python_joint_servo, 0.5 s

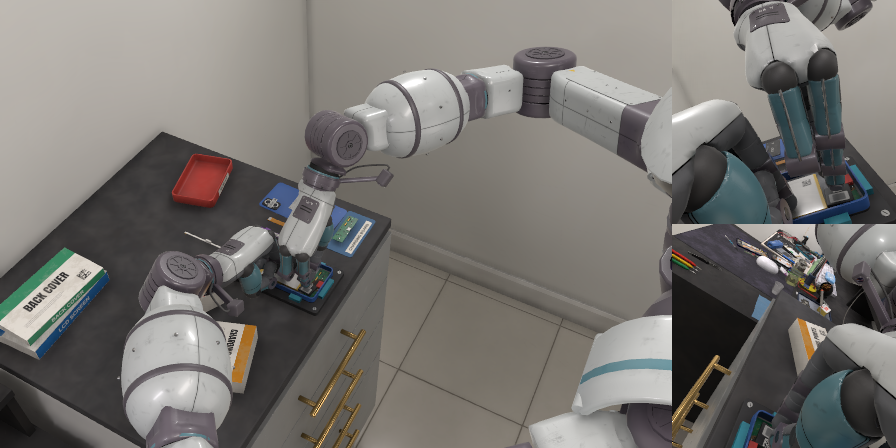R joints 86 45 -71 109 91 -60 -30, 625 -30 946, 1 5 -100, 7 100 5, 0, tips 21 50 153, 25 66 155, 9 55 92. L joints 91 38 -83 87 132 -51 -58, 678 -22 925, -25 -40 -88, -11 92 -38, 0, tips 29 -55 100, 25 -63 154, 9 -54 93. Torso joints 478. Base. Camera 218 628 1911, 32 -60 -73, -88 -47 0
right.servo_j([1.508, 0.781, -1.239, 1.900, 1.586, -1.044, -0.524])
right.gripper.move(0.000)
right.move_thumb(0.021, 0.050, 0.153)
right.move_index(0.025, 0.066, 0.155)
right.move_middle(0.009, 0.055, 0.092)
left.servo_j([1.593, 0.663, -1.448, 1.519, 2.309, -0.893, -1.009])
left.gripper.move(0.000)
left.move_thumb(0.029, -0.055, 0.100)
left.move_index(0.025, -0.063, 0.154)
left.move_middle(0.009, -0.054, 0.093)
torso.move(0.478)
base.move(0.000, 0.000, 0.000)

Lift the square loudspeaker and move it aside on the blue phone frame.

right.servo_j([1.510, 0.782, -1.238, 1.905, 1.584, -1.044, -0.520])
right.move_thumb(0.022, 0.055, 0.152)
right.move_index(0.025, 0.062, 0.154)
right.move_middle(0.009, 0.055, 0.086)
left.servo_j([1.588, 0.667, -1.438, 1.529, 2.299, -0.893, -1.003])
left.move_index(0.023, -0.072, 0.156)
left.move_middle(0.008, -0.054, 0.092)
torso.move(0.477)
base.move(0.000, 0.000, -0.001)
